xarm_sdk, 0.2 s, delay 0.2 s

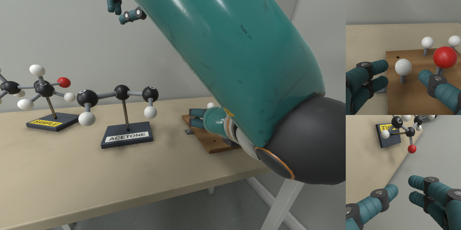R 589 147 1135, 24 72 -65, 22 61 76, 12, tips 0 -15 146, 12 14 147, -12 14 147. L 517 -79 891, 94 11 -33, 11 -99 -1, 38, tips 0 28 146, 12 -27 147, -12 -27 147. Base. Head 2 24. Camera 198 3 1032, 91 3 -40, 4 -100 0
right.set_servo_cartesian([588.6, 147.4, 1135.0, 130.7, -0.6, 160.7])
right.set_gripper_position(84)
right.move_thumb(0.0, -15.2, 145.6)
right.move_index(11.5, 14.3, 146.7)
right.move_middle(-11.5, 14.4, 146.6)
left.set_servo_cartesian([516.7, -78.7, 891.2, -177.8, -70.7, 4.4])
left.set_gripper_position(256)
left.move_thumb(0.0, 28.1, 145.5)
left.move_index(11.5, -26.9, 146.7)
left.move_middle(-11.5, -26.9, 146.6)
base.move(0.0, 0.0, 0.0)
head.move(2.1, 23.8)

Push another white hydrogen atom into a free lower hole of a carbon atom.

right.set_servo_cartesian([586.0, 153.5, 1136.1, 130.7, -0.6, 160.1])
right.set_gripper_position(86)
right.move_thumb(0.0, -15.5, 145.6)
right.move_index(11.5, 14.7, 146.8)
right.move_middle(-11.5, 14.3, 146.6)
left.set_servo_cartesian([521.3, -81.0, 883.7, -180.4, -71.5, 6.6])
left.set_gripper_position(255)
left.move_thumb(0.0, 28.2, 145.5)
left.move_index(11.5, -27.0, 146.7)
left.move_middle(-11.5, -26.6, 146.6)
